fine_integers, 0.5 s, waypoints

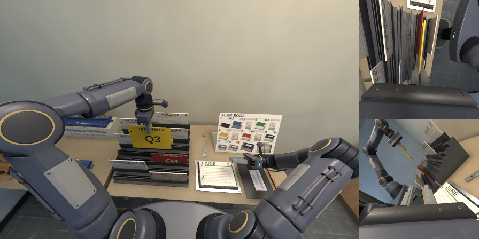R 381 -271 977, 2 100 -6, 69 -6 -72, 28. L 426 173 1144, -18 0 -98, -98 0 18, 2. Base. Camera 54 3 1595, 71 4 -70, 5 -100 0
38139,-27134,97734,-15495,-5990,-6021,2771,42580,17328,114432,21244,-21311,-1924,236,0,0,0

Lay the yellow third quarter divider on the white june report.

38713,-20828,106081,-13544,-9358,-9432,2771,41012,131,112503,20513,-20581,-3247,0,-1,-5,0
